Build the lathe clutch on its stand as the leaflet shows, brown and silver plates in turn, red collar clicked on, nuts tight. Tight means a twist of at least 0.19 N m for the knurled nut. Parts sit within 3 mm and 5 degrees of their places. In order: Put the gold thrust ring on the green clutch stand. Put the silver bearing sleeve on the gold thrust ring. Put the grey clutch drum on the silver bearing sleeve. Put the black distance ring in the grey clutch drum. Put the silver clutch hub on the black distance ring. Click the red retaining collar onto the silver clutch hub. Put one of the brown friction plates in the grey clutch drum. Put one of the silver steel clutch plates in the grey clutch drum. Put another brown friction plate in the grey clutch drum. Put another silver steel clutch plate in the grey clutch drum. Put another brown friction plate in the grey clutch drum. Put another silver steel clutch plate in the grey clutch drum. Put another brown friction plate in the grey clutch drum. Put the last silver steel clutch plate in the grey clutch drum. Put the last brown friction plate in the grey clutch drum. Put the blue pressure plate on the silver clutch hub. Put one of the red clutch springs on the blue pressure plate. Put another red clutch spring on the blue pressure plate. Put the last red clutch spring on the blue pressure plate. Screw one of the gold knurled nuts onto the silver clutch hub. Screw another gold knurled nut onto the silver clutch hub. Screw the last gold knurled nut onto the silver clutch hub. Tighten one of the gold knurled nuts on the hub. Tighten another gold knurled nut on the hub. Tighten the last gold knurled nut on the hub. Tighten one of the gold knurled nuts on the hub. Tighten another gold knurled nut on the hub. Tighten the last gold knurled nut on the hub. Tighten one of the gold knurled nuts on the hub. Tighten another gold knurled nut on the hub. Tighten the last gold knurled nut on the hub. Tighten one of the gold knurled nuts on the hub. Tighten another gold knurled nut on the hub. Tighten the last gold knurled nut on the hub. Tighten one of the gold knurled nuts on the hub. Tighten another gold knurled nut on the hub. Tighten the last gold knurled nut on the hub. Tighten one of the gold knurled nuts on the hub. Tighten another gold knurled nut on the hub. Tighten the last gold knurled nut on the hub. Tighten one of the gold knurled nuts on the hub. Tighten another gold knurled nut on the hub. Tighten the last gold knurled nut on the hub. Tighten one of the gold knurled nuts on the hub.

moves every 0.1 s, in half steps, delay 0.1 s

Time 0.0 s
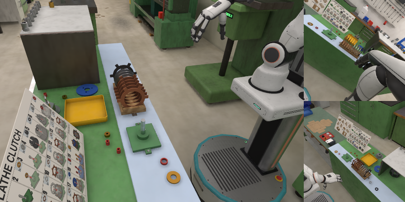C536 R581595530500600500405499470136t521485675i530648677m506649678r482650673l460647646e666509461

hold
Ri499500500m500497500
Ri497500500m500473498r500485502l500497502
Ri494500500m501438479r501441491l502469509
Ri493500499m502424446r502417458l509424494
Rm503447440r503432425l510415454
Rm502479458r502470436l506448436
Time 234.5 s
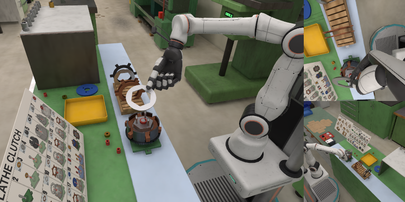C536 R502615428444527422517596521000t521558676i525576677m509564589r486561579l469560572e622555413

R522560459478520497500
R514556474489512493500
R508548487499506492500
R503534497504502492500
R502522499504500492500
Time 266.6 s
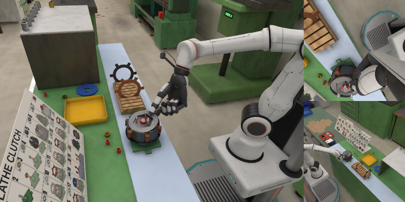C536 R506638418433541438538590518000t520554676i523577678m509564590r485561579l469559573e632556410

R506496506t501495500i499508500m500501505l500499502
R510498509t500497500i498509500m500500507r500497508l500498504
R512500511i499508500m500496508r500498506l501497508
R515498512m500496507
R516496516i499507501m500499507r500500503l501501504
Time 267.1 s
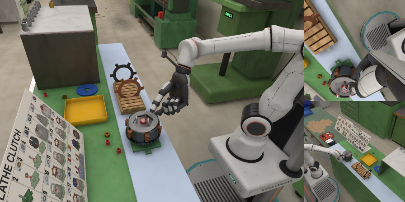C536 R508637420433541438538591518002t521549676i523582677m509563597r485558586l469557578e633557409

R516494516i498506502m500500503r500500503l501500503
R510496511m500501503r500500503
Ri500498500r500500503
Ri501495500r500500503l501500501
Rr500500503
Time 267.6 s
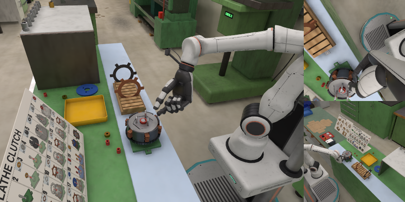C536 R511636423433541438538591518005t521549676i522588678m509561604r486557591l470556584e634557408

R500496500i500497500
R493482498
R485470494
R474478479
R466492469
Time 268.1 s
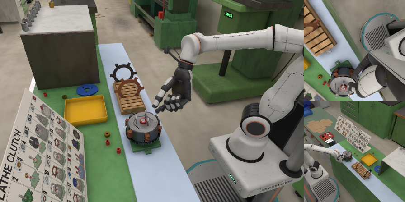C536 R509632422433541439538590518002t521549676i522583678m509562605r486557594l470556584e634557408

R476500479
R494504494
R503508501
R503510501
R501506502
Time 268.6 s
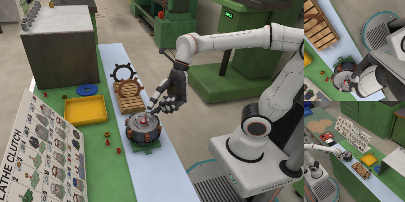C536 R505632418433541438539590518002t521549676i522583678m509562605r486557594l470556584e632556411

R503502503
R503500501
R501498496
R497498497i500501500
R496500499
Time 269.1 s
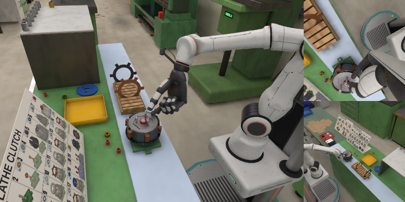C536 R505633418433541438538591518002t521549676i522583678m509562605r486557594l470556584e632557410

R497500503
R499500504
R503500503
R504500501
R502504499
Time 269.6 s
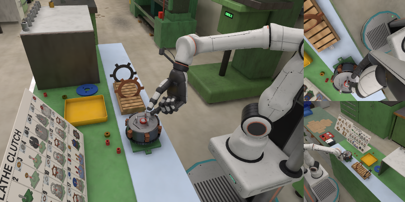C536 R505633418433541438538591518002t521549676i523583678m509562605r486557594l470556584e632556411

R499508498
hold
R500502500i499504501
R503490503
R510480509i499506501
